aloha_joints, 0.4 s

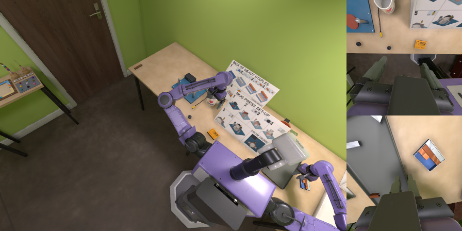R joints 112 78 61 112 -59 -98 75, 449 -368 61, 0 0 -100, -20 -98 0, 21. L joints 153 75 60 117 -4 -145 86, 369 330 310, 0 0 -100, -26 -97 0, 94. Torso joints 666. Base. Camera -278 152 1145, 40 31 -86, 67 -74 5
[2.679, 1.315, 1.047, 2.044, -0.070, -2.531, 1.497, 1.00, 1.946, 1.353, 1.068, 1.956, -1.032, -1.703, 1.307, 0.23, 0.666, 0.000, 0.000, 0.000]

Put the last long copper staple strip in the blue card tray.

[2.679, 1.315, 1.047, 2.044, -0.071, -2.531, 1.497, 1.00, 1.942, 1.319, 1.071, 2.029, -1.034, -1.695, 1.083, 0.23, 0.666, 0.000, 0.000, 0.000]
